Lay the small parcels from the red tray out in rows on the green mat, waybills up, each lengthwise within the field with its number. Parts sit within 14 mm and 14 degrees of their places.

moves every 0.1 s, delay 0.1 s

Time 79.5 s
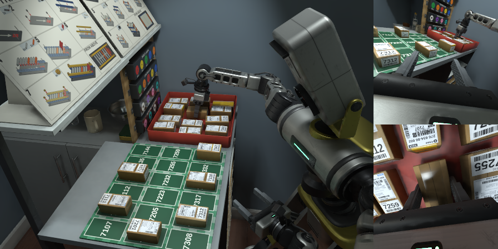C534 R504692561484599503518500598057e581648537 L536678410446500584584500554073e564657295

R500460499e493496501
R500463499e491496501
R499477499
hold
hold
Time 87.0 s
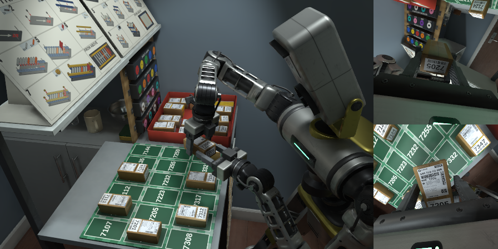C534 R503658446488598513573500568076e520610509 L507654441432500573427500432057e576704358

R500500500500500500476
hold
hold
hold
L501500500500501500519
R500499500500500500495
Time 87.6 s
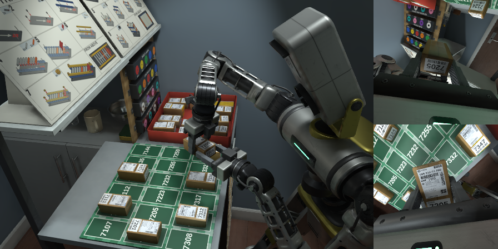C534 R503658446488598513573500568057e520610509 L507655441432500573427500432057e576704358

L500500500
R500500500500500500504
R499500501 L501500498
R490502506 L511501488
R479504508500499500500 L522503476
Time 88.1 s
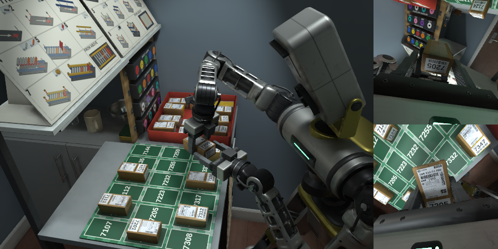C534 R502658446488598513573500568057e520610510 L507654441432500574426500432076e576704357

R471509497500494500500 L529509469500501500500
R466514482500488500500 L531516467500503500500
R466518469500484501500e480501473 L529525469500506500500
R468519464500482501500e479501468 L525532473500507500500
R470519462500482501500e480504467 L524535473500507500500
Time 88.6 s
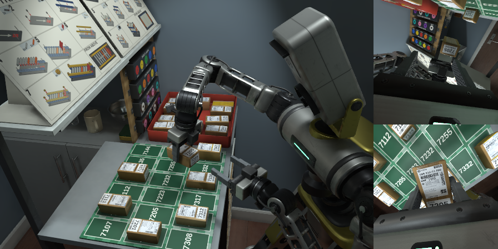C534 R487664441487599511562499578057e515612504 L522661425436500577423500436076e591704336

R470519462499481501500e482507467 L526535472500507500500
R470520462499481501500 L527529474500507500500
R470522462500482500500 L524520478500505500500
R472527464500484500500 L514511487500503500500
R476533469499488501500 L505504495
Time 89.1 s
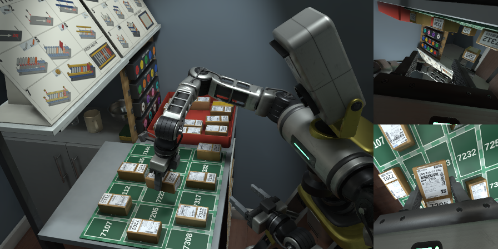C534 R471675421484599506533499595057e505617485 L535677411445500584416500445076e606689306

R484538480499493501500 L500500500
R492538489
R497527495
R499513499
R500504500
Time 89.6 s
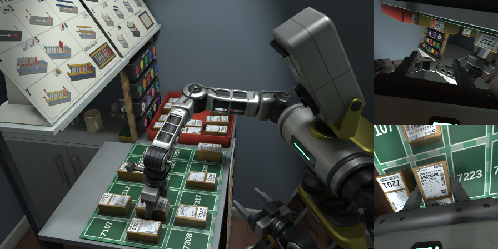C534 R463693412483598504521500598057e501626474 L536678410446500584416500446076e606687304

hold
hold
hold
R501499500500500500510
R500499500500500500507
hold
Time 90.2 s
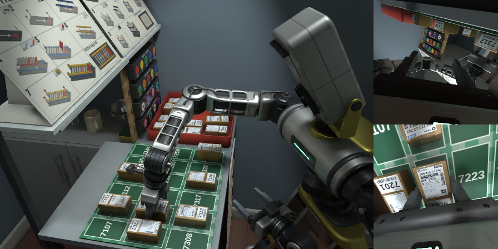C534 R463694412483598504521500598057e501627474 L536678410446500584416500446076e606687304

R500500500
R501492499500500500504
R500476500
R502468506
R507473516
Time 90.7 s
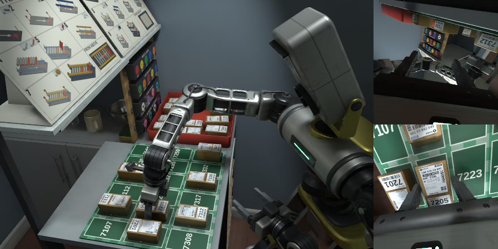C534 R463689412483598504521500598068e501625475 L536678410446500584416500446076e606687304

R512482529
R517489541
R521495548e518494549
R521499550
R521500549500499499500
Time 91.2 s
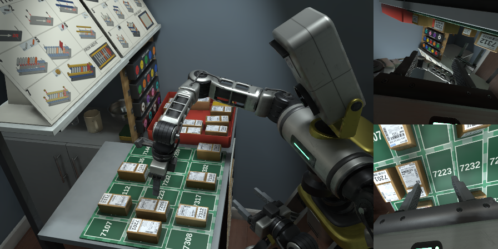C534 R470680429482598504521500598068e507620493 L536678410446500584416500446076e606686304

R521501550
R521500550
R522500550
R522500550501499500500
R521500550
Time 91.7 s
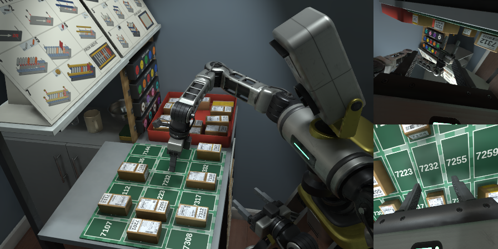C534 R482680455483598503520501598068e524623518 L536678410446500584416500446076e606686304

R521500549
R521500549
R521500550
R521500550
R521499550500499500500
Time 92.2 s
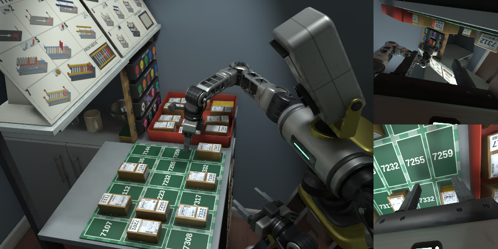C534 R494680482483598503519500598068e551632535 L536678410446500584416500446076e606686304

R521500550e552523507
R522500550e549524502
R521500549e543520498
R521500549e541514496
R521500550501499499500e536514494
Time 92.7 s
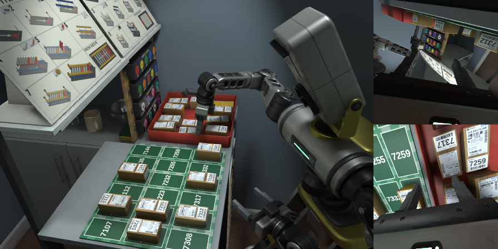C534 R506679509482598503518501598068e579643538 L536678410446500584416500446076e606686304

R522500550
R521500549e530501494
R521500549e529496494
R521499550
R521499550500499500500
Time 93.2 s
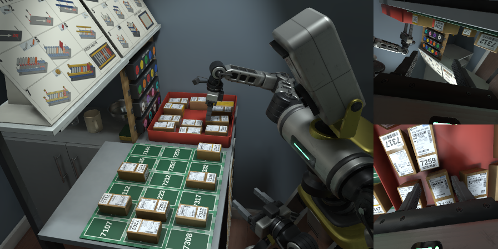C534 R518679536483599503518500598068e596647534 L536678410446500584416500446076e606687304

R521500550
R521500550e508502497
R521500549
R519500546501500500500
R517500540
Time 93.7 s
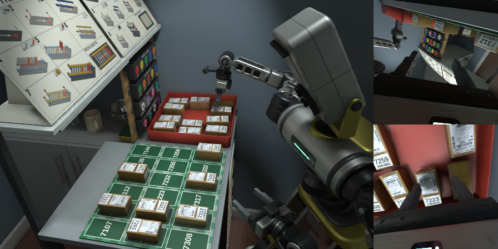C534 R530679563483599502517501599068e601646532 L536678410446500584416500446076e606687304

R511499528
R505499513
hold
hold
hold
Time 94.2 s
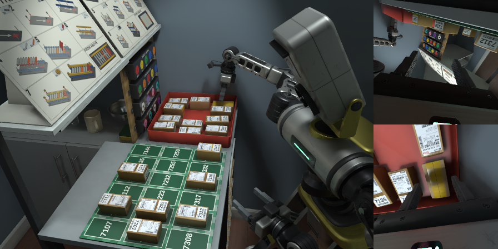C534 R535679575483599503517500599068e601644533 L536678410446500584416500446076e606687304

R500515499500499500503e502507498
R500529499e504513496
R501535500e504513496
R501533499
R501522499
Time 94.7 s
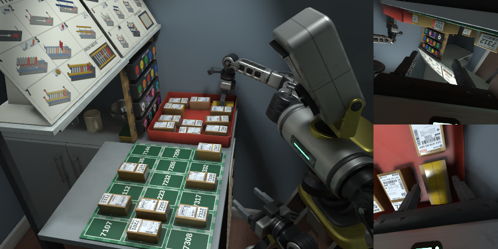C534 R536689575483599503516500599071e602648532 L536678410446500584416500446076e606687304

R500510500
hold
hold
R500500500500500500481
hold
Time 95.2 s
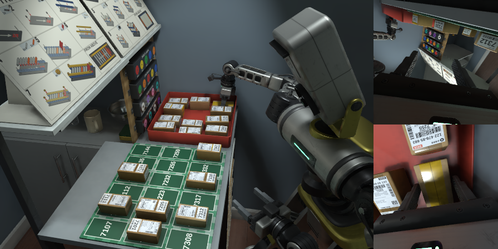C534 R536695575483599503516500599071e603649531 L536678410446500584416500446076e606687304

hold
hold
R500497500
R500482500500500500494
R500466499e499492502
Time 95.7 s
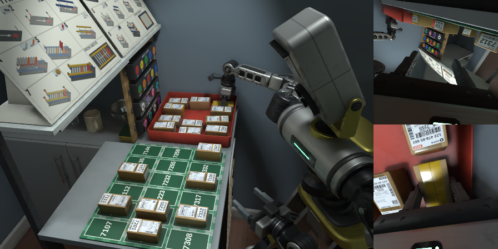C534 R536694575483599502516500599057e603649531 L536678410446500584416500446076e606687304

R500459499e496492503
R500463499
R500478499
hold
hold
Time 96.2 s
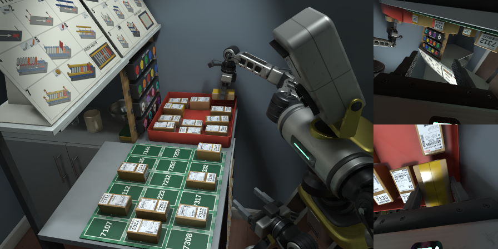C534 R536678575483599503516500599057e601644533 L536678410446500584416500446076e606687304

hold
hold
R496497484500502500500
R491494466500505500500
R489491455500506500500e512494496
R488491450500507500500
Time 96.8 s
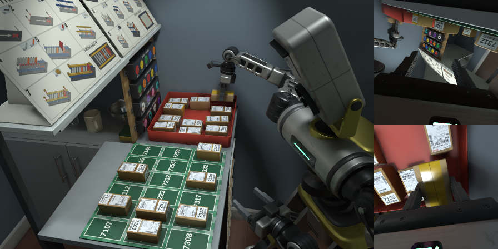C534 R534677568483598504519500598057e603645532 L536678410446500584416500446076e606687304

R488492448499508500500
R487492448499508500500e501493501
R487491448499508500500e497486503
R487491448500508500500e490488505
R487492448499509500500e483491507 Le500501500
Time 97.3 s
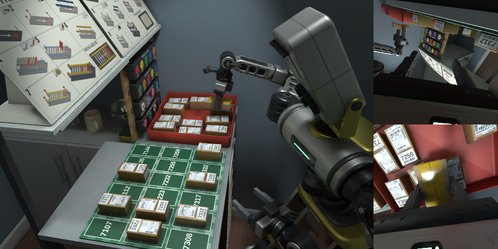C534 R527672540484598506533499594057e604639532 L536678410446500584416500446076e606686304

R487492448499509500500e479485509
R487491447499509500500e472483511
R487491447500509500500e462489509
R487492448499509500500e453494508
R487492449499509500500e446495506
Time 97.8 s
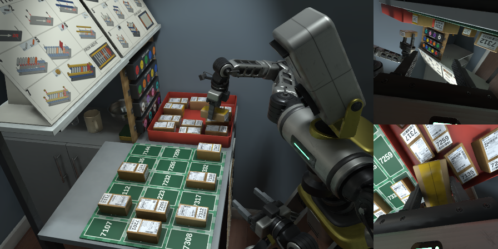C534 R520667512485598509548499588057e591633537 L536678410446500584416500446076e606687304

R488492448499509500500e437497501
R487491448500509500500 L498499501500500500504
R487491448500508500500 L489493510500498500500
R487492448499508500500 L478484519500495500500
R487492448499508500500 L473475525500494500500
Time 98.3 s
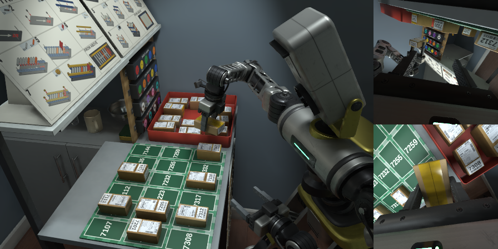C534 R512663484486598512561500579057e556631536 L534677412445500584416500445080e605689307

R487492448500508500500 L473469527500493500500
R488492448500508499500e443486459 L476465525500492500500
R488492449499507500500e456476460 L479464524500492500500
R489491454499505501500e468472463 L477469527500494500500
R491494462e478476469 L473478530500497500500
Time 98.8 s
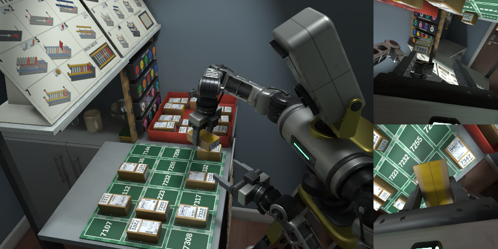C534 R505658456488598513572499569057e522625517 L521660426435500576424500435080e591705339

R495497478e490484483 L471489531
Re497496494 L474497529
L484500519500500500500
L493501508
hold
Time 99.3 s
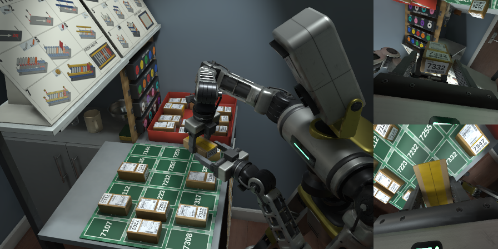C534 R503657446488598513573500568057e516619508 L508654440432500574426500432080e577704358

hold
L500500500500500500472
hold
hold
hold
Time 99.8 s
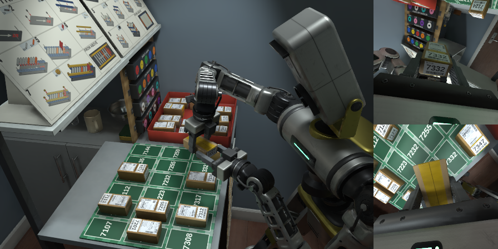C534 R503657446488598513573500568057e516619508 L507654441432500574426500432057e577704359

hold
L500500500500500500494
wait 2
R499500500500500500538
hold
R500500500
hold
R501493500e502491499 L500500500494500507500
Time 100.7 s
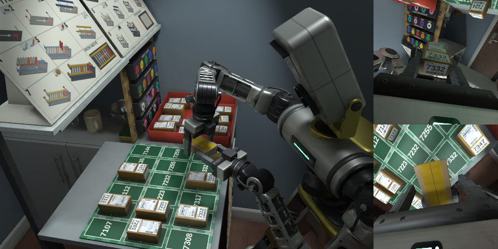C534 R503657446488598513573500568095e516619508 L507654441432500574426500432057e577704359

R501480499e505479498 L500500500484500518500
R501472498e506474496 L500499499474500528500
R502471498e507475497 L501499499467500535500
R502479499e506481497 L500500500463500539500
R501490500 L500500500462500540500
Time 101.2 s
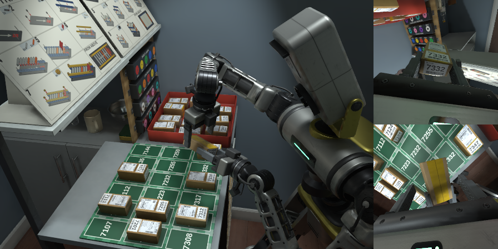C534 R503646445488598513573500568095e519609507 L507654441432500573436450441057e567699348

L499500500462500540500
R499500500 L500500500463500540500
L500500500463500540500e468462477
L500500500462500540500
L500500500462500540500
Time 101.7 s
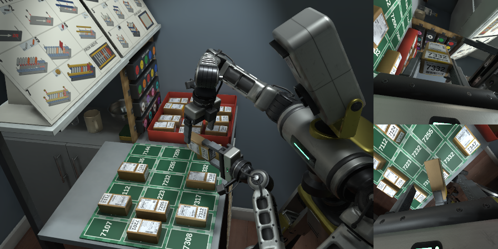C534 R503644445488598513573500568095e520607507 L507654441432500573500400500057e549683334

L500500500463500539500
L500499500463500539500
L500499500462500540500
L500499501463500539500
L500500501466500536500
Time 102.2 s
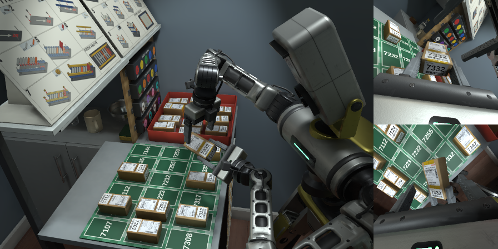C534 R503644445488598513573500568095e520607507 L507654441432500573563449559057e535659329

L500500500475500526500
L500500500488500512500
hold
L500500500
hold
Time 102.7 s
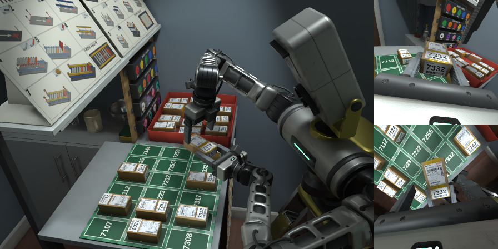C534 R503644445488598513573500568095e520607507 L507654441432500573573500568057e531645330

R500506500500500500481
R500517500e502500503
R500526500e503501505
R500528501
R500524501
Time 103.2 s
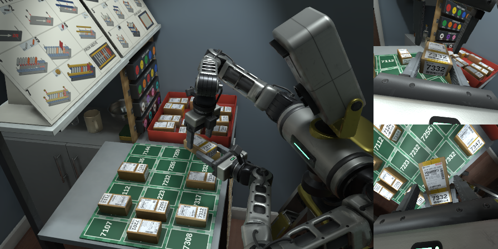C534 R503652445488598513573500568076e520608508 L507654441432500573573500568057e531645330

R500513500
R500505500
R500501500
hold
R500499500500500500476
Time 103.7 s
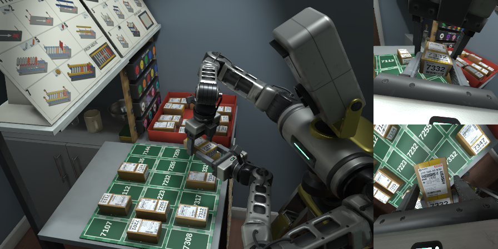C534 R503657445488598513573500568076e520610509 L507654441432500573573500568057e531645330

hold
hold
hold
L500500500500500501519
R500500500500500500494
L500500500500500500500
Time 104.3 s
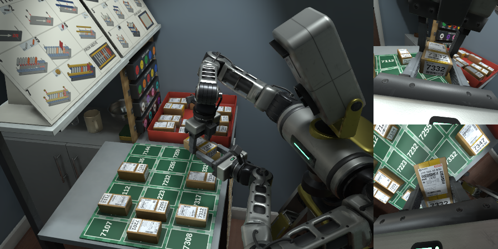C534 R503657445488598513573500568057e520610509 L507654441432500573573500568061e531645330

hold
R499500501 L502500498
R494503510500498500500 L512501488
R489508520500495500500 L522504476e509501478
R493516524500490500500 L529509469500502500500
